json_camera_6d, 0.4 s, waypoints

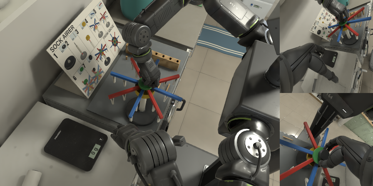R 26 -51 842, -25 41 88, 75 66 -10, 38, tips 13 14 105, 20 64 106, 6 65 105, -8 34 56, -18 33 50. L -19 145 617, -3 61 79, 51 69 -51, 81, tips 13 10 103, 18 -89 104, 3 -90 105, -11 -90 102, -24 -88 86. Base. Camera 939, 7 -55 -83
{"right": {"position": [0.026, -0.051, 0.842], "rotation": [0.615, -0.634, 0.469, 0.749, 0.655, -0.096], "gripper": 0.038, "thumb": [0.013, 0.014, 0.105], "index": [0.020, 0.064, 0.106], "middle": [0.006, 0.065, 0.105], "ring": [-0.008, 0.034, 0.056], "little": [-0.018, 0.033, 0.050]}, "left": {"position": [-0.019, 0.145, 0.617], "rotation": [0.861, -0.386, 0.330, 0.507, 0.692, -0.514], "gripper": 0.081, "thumb": [0.013, 0.010, 0.103], "index": [0.018, -0.089, 0.104], "middle": [0.003, -0.090, 0.105], "ring": [-0.011, -0.090, 0.102], "little": [-0.024, -0.088, 0.086]}, "base": [0.000, 0.000, 0.000]}

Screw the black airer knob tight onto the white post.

{"right": {"position": [0.026, -0.052, 0.842], "rotation": [0.615, -0.634, 0.468, 0.749, 0.656, -0.096], "gripper": 0.032, "thumb": [0.013, 0.013, 0.105], "index": [0.020, 0.059, 0.106], "middle": [0.006, 0.056, 0.105], "ring": [-0.008, 0.034, 0.056], "little": [-0.017, 0.033, 0.050]}, "left": {"position": [-0.019, 0.145, 0.617], "rotation": [0.861, -0.386, 0.331, 0.507, 0.692, -0.514], "gripper": 0.081, "thumb": [0.013, 0.010, 0.103], "index": [0.018, -0.089, 0.104], "middle": [0.003, -0.090, 0.105], "ring": [-0.011, -0.090, 0.102], "little": [-0.024, -0.088, 0.086]}, "base": [0.000, 0.000, 0.000]}
